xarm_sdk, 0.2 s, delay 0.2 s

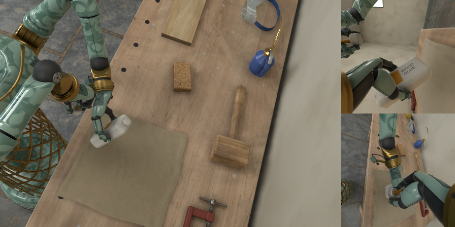R 303 9 226, -15 -27 -95, 69 66 -29, 11, tips 12 23 104, 13 56 105, 6 37 57. L 390 24 119, 66 -35 -67, 7 91 -41, 56, tips 12 -5 104, 17 -74 105, 3 -74 105. Camera 536 -304 1039, 0 44 -90, 93 32 16
right.set_servo_cartesian([303.0, 9.0, 225.9, -162.9, 5.0, 135.5])
right.set_gripper_position(121)
right.move_thumb(12.2, 22.6, 104.4)
right.move_index(13.0, 56.3, 105.4)
right.move_middle(5.8, 36.9, 56.8)
left.set_servo_cartesian([390.2, 23.8, 119.4, -148.5, 38.6, -163.4])
left.set_gripper_position(590)
left.move_thumb(12.2, -5.4, 104.4)
left.move_index(17.5, -73.6, 105.2)
left.move_middle(3.2, -74.2, 105.1)

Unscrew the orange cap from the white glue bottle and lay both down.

right.set_servo_cartesian([277.0, 72.5, 184.6, -167.5, 2.6, 143.6])
right.set_gripper_position(0)
right.move_thumb(13.3, 32.8, 102.4)
right.move_index(14.0, 46.2, 102.5)
right.move_middle(5.8, 36.9, 53.3)
left.set_servo_cartesian([405.0, 116.3, 104.7, -157.4, 23.3, -163.4])
left.set_gripper_position(437)
left.move_thumb(14.3, -39.5, 97.3)
left.move_index(16.9, -51.4, 102.3)
left.move_middle(3.6, -62.0, 103.7)
